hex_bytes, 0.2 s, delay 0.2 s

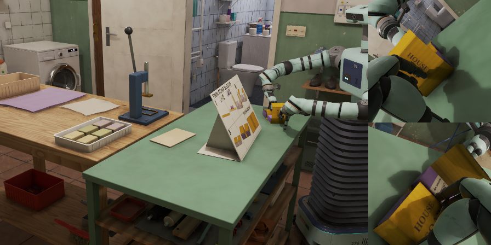R 507 617 1912, 1 100 -5, 10 -5 -99, 53, tips 12 -6 105, 12 84 106, 5 37 63. L 524 613 1741, -3 95 31, 9 31 -95, 56, tips 13 6 105, 13 -89 103, 5 -36 62. Base. Camera 1504, 1 34 94, 100 -3 0

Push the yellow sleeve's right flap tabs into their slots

8067F781E8008008005698008008008008008008008008007FE7DF8048117FB8015478008008007FF80C807800800800800800800
